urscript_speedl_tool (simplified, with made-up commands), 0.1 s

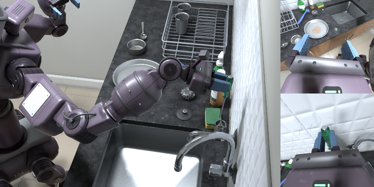R 235 771 833, 96 21 -21, -22 1 -98, 19. L -355 895 1487, 70 37 -61, -69 11 -71, 94. Camera 1210, -2 69 72, 100 3 0

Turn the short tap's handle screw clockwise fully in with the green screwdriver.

right: speedl(in_tool([0.033, 0.003, -0.145, 0.00, 0.00, 0.00]), a=5)
right: rq_move(253)
left: speedl(in_tool([0.000, 0.000, 0.000, 0.00, 0.00, 0.00]), a=5)
left: rq_move(0)
